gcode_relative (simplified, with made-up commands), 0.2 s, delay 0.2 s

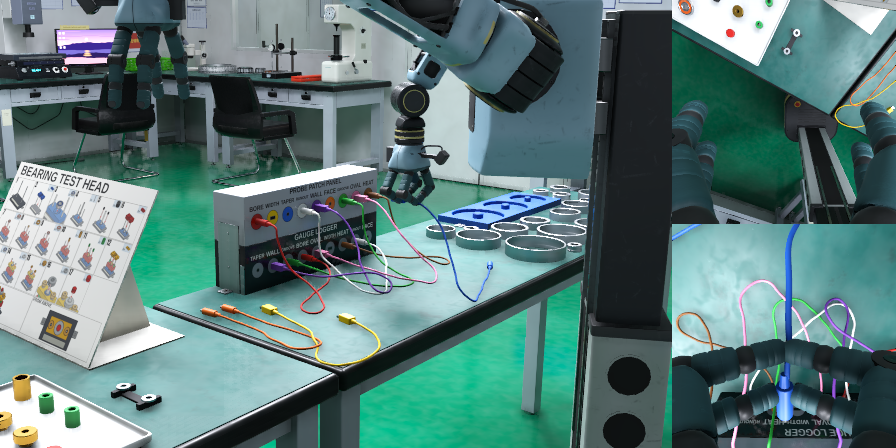R 262 -432 159, -1 0 -100, 48 88 -1, 0, tips 19 -5 107, 19 6 108, -19 11 107, -19 -10 107. L 521 226 442, 0 0 -100, 0 -100 0, 112, tips 19 66 131, 19 -66 131, -19 -66 131, -19 66 131. Base. Camera 69 1251 538, 19 -95 -24, -98 -20 0

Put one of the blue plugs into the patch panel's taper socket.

T1 G91 G1 X43.2 Y19.7 Z1.0 A0.0 B0.0 C0.0 S0.3
